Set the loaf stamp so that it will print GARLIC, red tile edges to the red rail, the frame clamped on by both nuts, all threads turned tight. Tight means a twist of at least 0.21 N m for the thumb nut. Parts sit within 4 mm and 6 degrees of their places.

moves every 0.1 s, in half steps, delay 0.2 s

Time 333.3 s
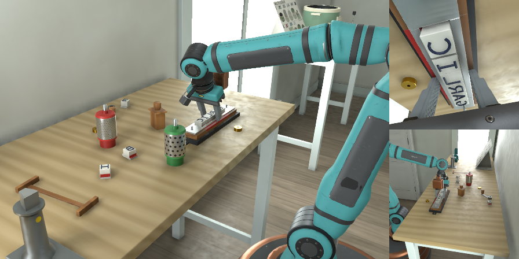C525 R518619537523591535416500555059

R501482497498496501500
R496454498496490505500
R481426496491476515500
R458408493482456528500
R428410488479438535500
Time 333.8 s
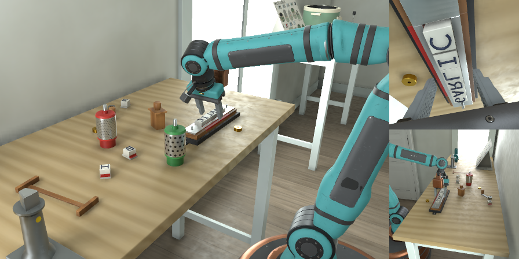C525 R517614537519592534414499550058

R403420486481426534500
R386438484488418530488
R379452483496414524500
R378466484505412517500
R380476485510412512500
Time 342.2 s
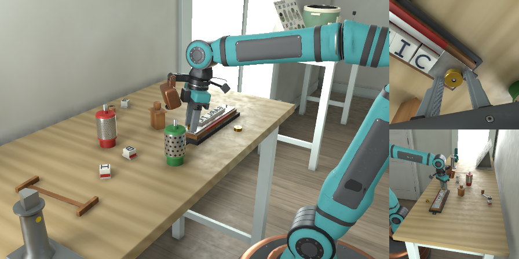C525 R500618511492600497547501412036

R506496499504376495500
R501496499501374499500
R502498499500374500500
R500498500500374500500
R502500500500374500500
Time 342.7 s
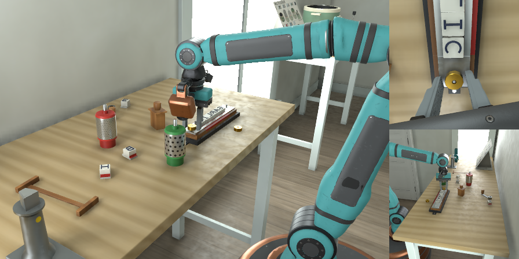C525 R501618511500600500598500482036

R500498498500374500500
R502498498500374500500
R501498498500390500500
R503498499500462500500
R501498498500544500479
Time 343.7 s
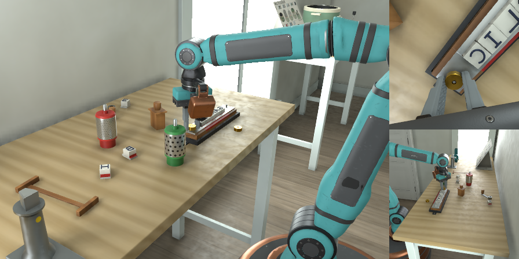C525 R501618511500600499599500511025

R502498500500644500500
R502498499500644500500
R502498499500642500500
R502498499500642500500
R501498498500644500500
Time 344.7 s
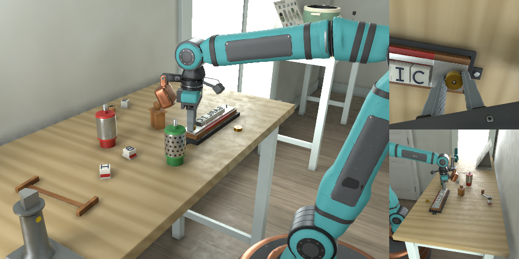C525 R501618511500600500462500407025

R502498499500644500500
R501498499500644500500
R503498499500642500500
R503498499500642500500
R502498498500644500500
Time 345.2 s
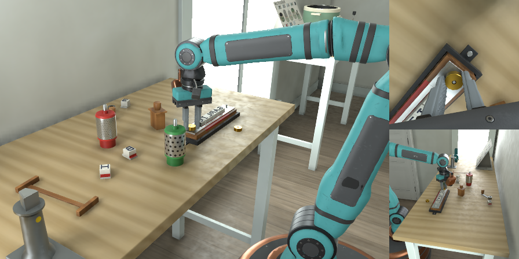C525 R501618511500600500401500485025

R502498500500644500500
R502498499500644500500
R502498499500642500500
R502498499500642500500
R501498498500644500500
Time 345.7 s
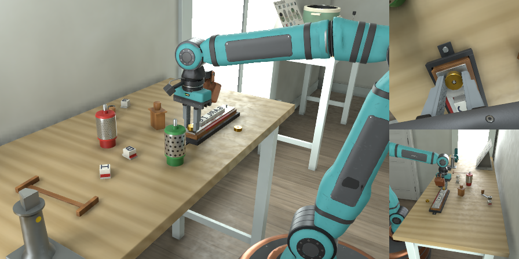C525 R501618511500600500437500578025

R503498499500628500500
R502498499500552500500
R502498500500462500510
R502498500500394500500
R502498500500364500500
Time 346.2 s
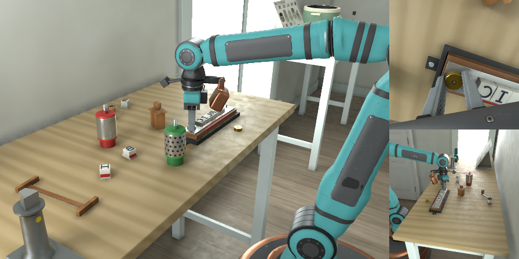C525 R501618511500600500494500600035

R500498498500358500500
R501498498500356500500
R501498498500356500500
R502498499500356500500
R502498499501358502500
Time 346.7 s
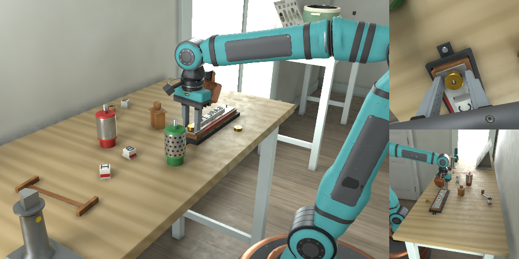C525 R501618511500600500412501548035

R502498499501358502500
R502498500500358502500
R502498500500356500500
R503498499500356500500
R501498498500356500500
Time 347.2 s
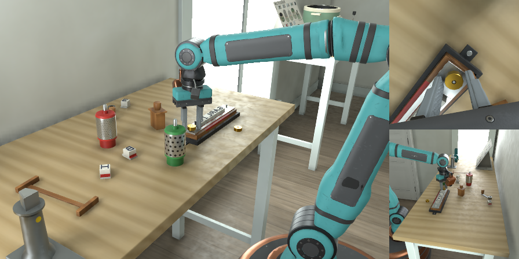C525 R501618511500600500414500450035

R501498499500358500500
R502498499500358500500
R502498499501358502500
R502498500500356502500
R502498500500356500500
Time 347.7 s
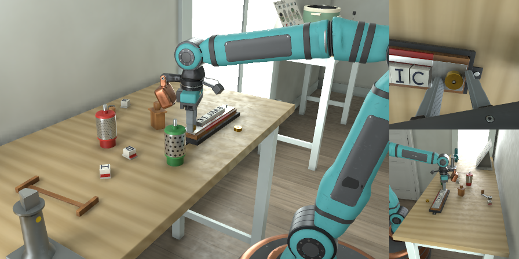C525 R501618511500600500499500400035

R502498500500356500500
R501498498500358500500
R501498498500358500500
R501498499500358500500
R502498499500356500500
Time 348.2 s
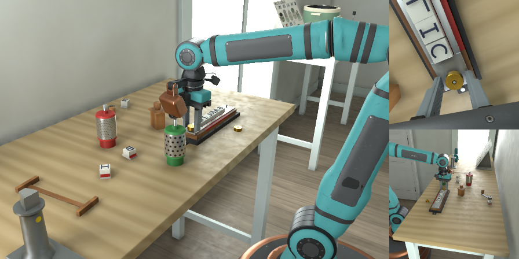C525 R501618511500600500586500449035

R502498499500356500500
R502498500500358500500
R502498500500358500500
R502498501500364500500
R501498498501402498500
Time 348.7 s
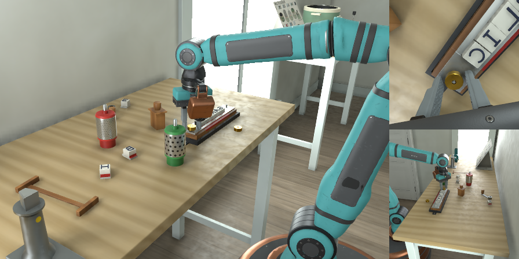C525 R501618511499600499588501547035

R501498498
hold
R502498499500496500500
hold
hold
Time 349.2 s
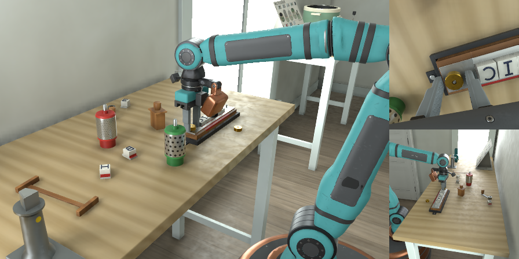C525 R501618511500600500560500580035

hold
R502498499500546500480
R502498499500592500500
R502498499500630500500
R501498499500642500500
R502498501500644500500
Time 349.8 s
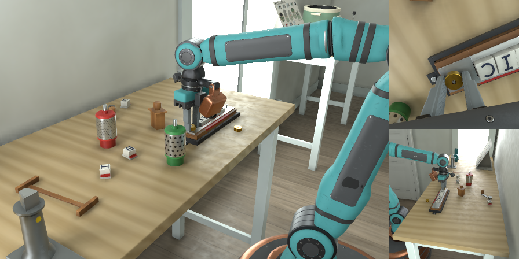C525 R501618511500600499581500559026

R502498501500644500500
R502498500500642500500
R502498500500642500500
R502498499500642500500
R502498499500644500500
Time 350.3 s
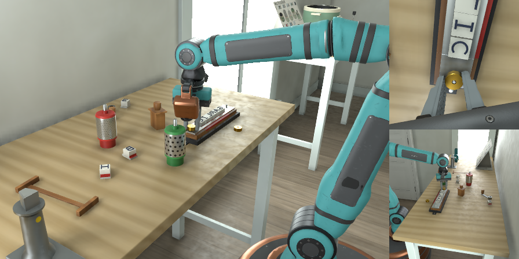C525 R501618511500600499592500461025

R502498499500644500500
R503498500500644500500
R503498499500644500500
R502498499500642500500
R502498500500642500500
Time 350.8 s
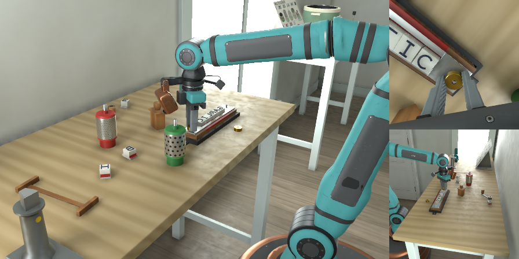C525 R501618511500600500513500401025

R502498500500642500500
R502498499500644500500
R502498499500644500500
R501498499500644500500
R501498498498644499500
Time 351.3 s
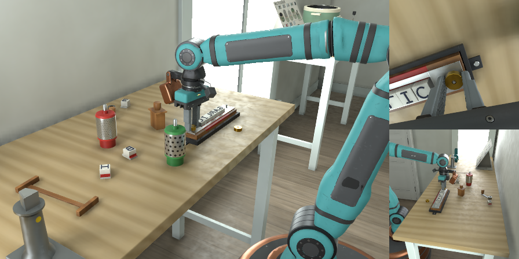C525 R501618511500600500421500438025

R503498499498644499500
R502498498498642500500
R502498500500642500500
R502498499500642500500
R502498499500644500500
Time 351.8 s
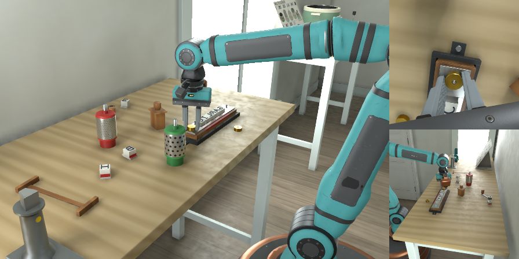C525 R501618511500600500407500536025

R502498499500644500500
R501498498500644500500
R501498498500628500500
R501498498500552500500
R502498500500462500510
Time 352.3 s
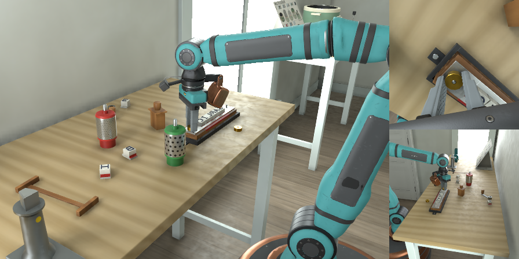C525 R501618511500600500483500599025

R502498500500392500500
R502498500500364500500
R500498498500358500500
R501498498500358500500
R501498498502356501500
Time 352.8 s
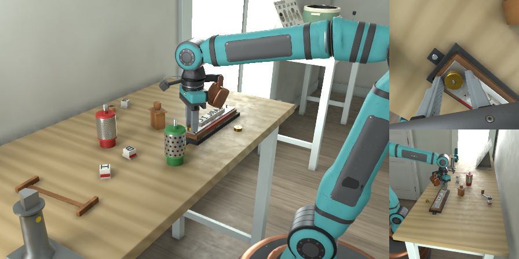C525 R501618512500600499448501585035

R502498499501356502500
R502498499501356502500
R502498499500358500500
R502498500500358500500
R502498500500358500500
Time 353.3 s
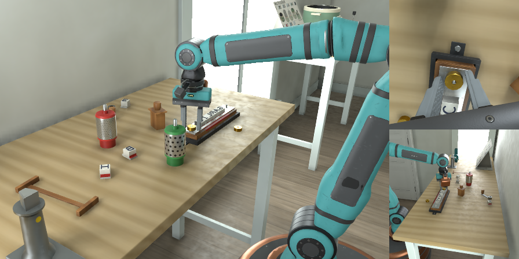C525 R501618511500600500400500499035

R503498499499356502500
R503498499499356502500
R501498499500356500500
R502498499501358502500
R502498499501358502500
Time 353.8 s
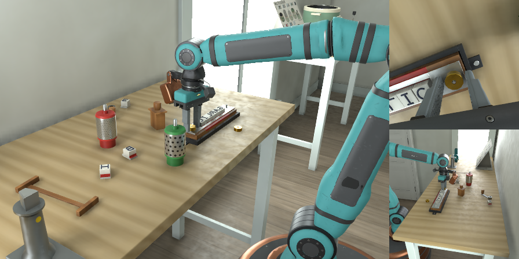C525 R501618511500600499450499413035

R502498500500358500500
R502498500500356500500
R500498500500356500500
R501498498500356500500
R501498498500358500500
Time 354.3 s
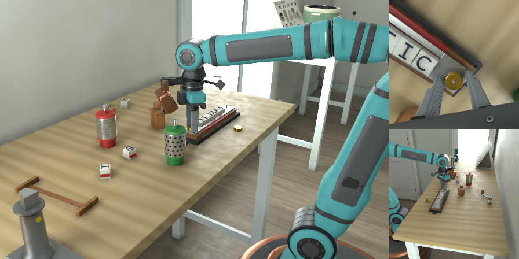C525 R501618511500600500549500413035

R501498499500358500500
R502498499500358500500
R502498499500356500500
R502498500500356500500
R502498500500356500500
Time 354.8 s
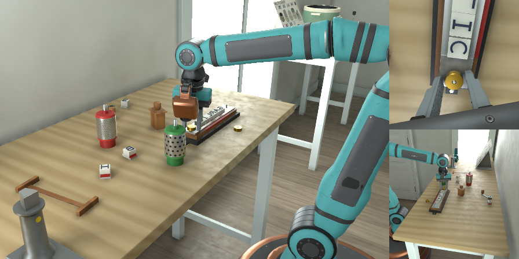C525 R501618511500600500600500498035

R502498501500366500500
R501498498500404500500
R501498498500448500500
hold
hold
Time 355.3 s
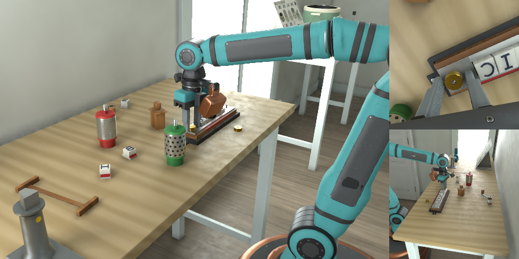C525 R501618511500600499563501577035

hold
hold
R502498499500546500480
R502498499500592500500
R502498499500630500500
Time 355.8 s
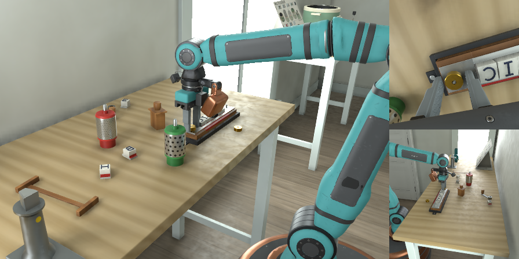C525 R501618511500600499564501577026

R501498499500640500500
R501498498500642500500
R503498499500642500500
R502498500500644500500
R502498500500644500500
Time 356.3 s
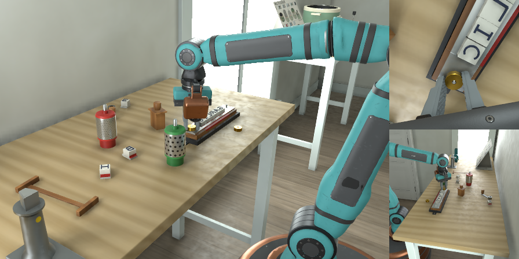C525 R501618511500600500600500491025

R502498499500644500500
R502498499500642500500
R502498499500642500500
R501498498498644499500
R501498498498644499500
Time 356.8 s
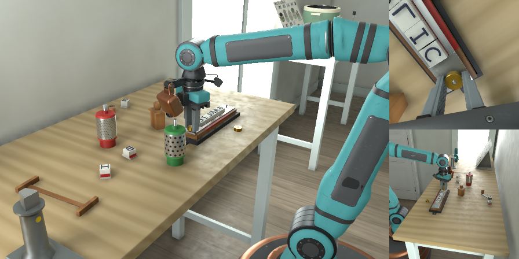C525 R501618511500600500543500410025

R502498499498644500500
R502498500500642500500
R502498500500642500500
R502498499500644500500
R502498499500644500500
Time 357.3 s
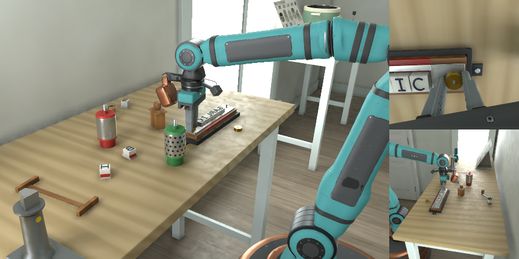C525 R501618511500600500444500417025

R501498499500644500500
R501498498500642500500
R503498499500642500500
R502498500500644500500
R502498500500644500500
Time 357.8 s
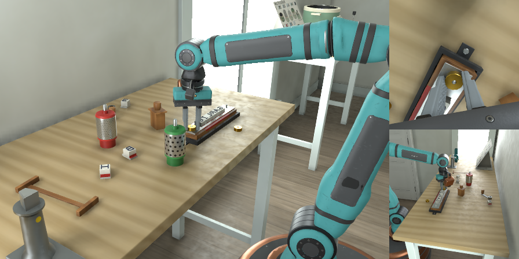C525 R501618511500600500400500506025

R502498499500644500500
R502498499500642500500
R502498499500642500500
R501498498500644500500
R501498498500628500500
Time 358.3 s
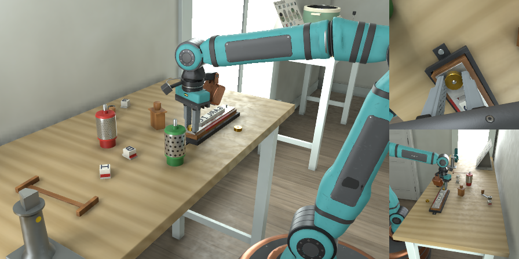C525 R501618511500600500454500589025

R502498501500552500500
R502498500500464500510
R502498500500396500500
R502498498500368500500
R500498498500360500500
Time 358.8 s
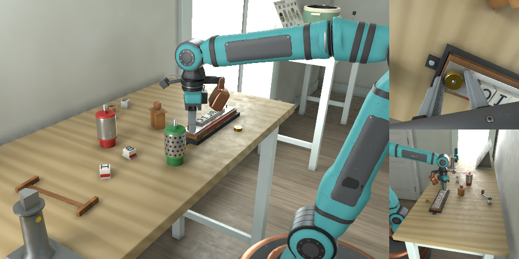C525 R501618512500600500477500597035

R501498498500358500500
R501498498500358500500
R501498499501358501500
R502498499501360502500
R502498499501360502500
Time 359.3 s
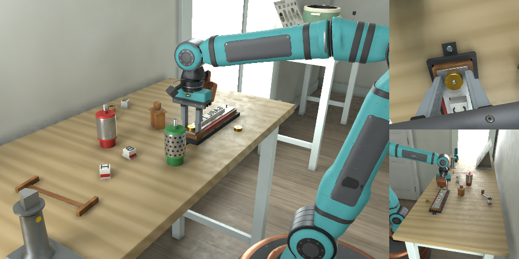C525 R501619511500600500405501531035

R502498500500360500500
R502498500500358500500
R502498501500358500500
R503498499500358500500
R501498498500360500500
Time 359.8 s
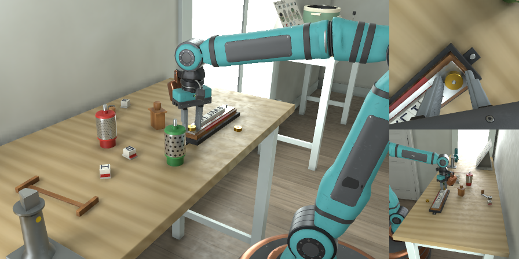C525 R501619511500600500424500435035

R502498499500360500500
R502498499498360501500
R502498499498358501500
R502498500500358502500
R500498500500360502500
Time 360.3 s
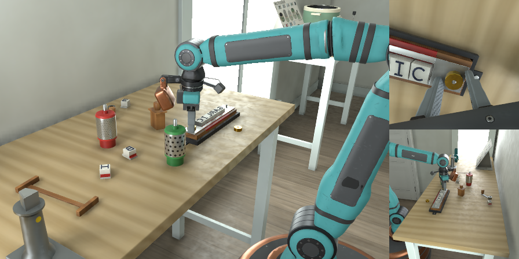C525 R501619511500600500515500401035

R501498498500360500500
R501498498500368500500
R501498499500404500500
R503498500500448500500
hold
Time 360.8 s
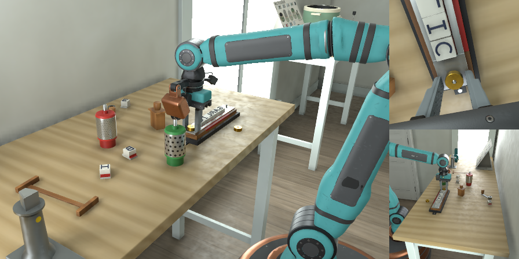C525 R501619511500600500589500455035

R502498499
hold
hold
R502498499500546500480
R502498499500590500500
R502498499500626500500
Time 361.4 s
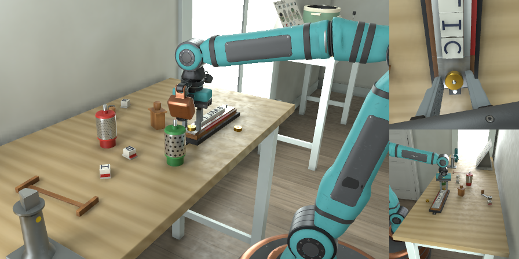C525 R501618511500600500591500458031

R502498499500636500500
R501498499500640500500
R501498498500640500500
R503498499500640500500
R502498498500640500500
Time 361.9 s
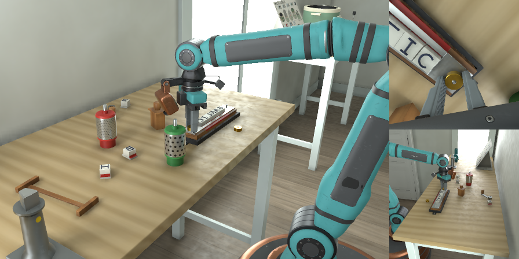C525 R501619511500600500519500402027

R502498500500640500500
R502498500500640500500
R502498499500640500500
R502498499500640500500
R501498499500640500500
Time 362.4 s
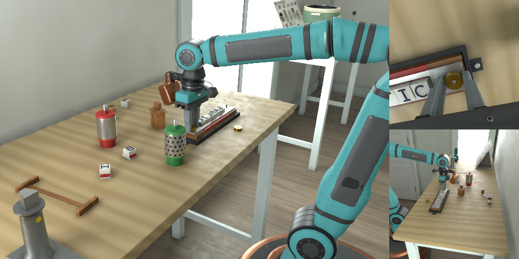C525 R501619511500600500427500432027

R501498498500636500500
R501498498500614500500
R502498500500586500500
R502498500500556500500
R502498500500500500500
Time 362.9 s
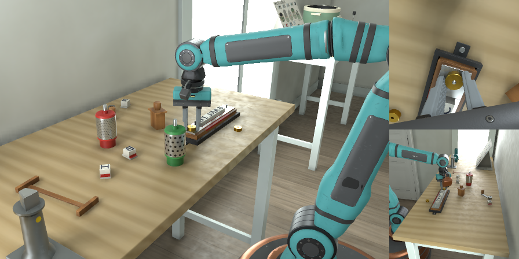C525 R501619511500600500401500514026

hold
hold
hold
hold
R502498498500498500515
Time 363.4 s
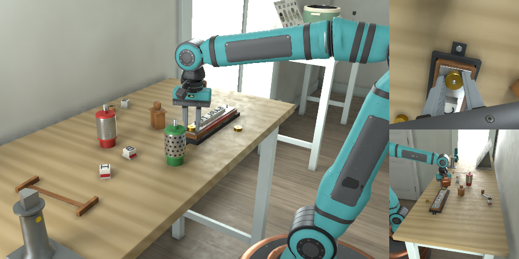C525 R501619511500600500401500515025

hold
hold
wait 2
R506482501503498504500
R513456504505492507500
R540442515512476515500
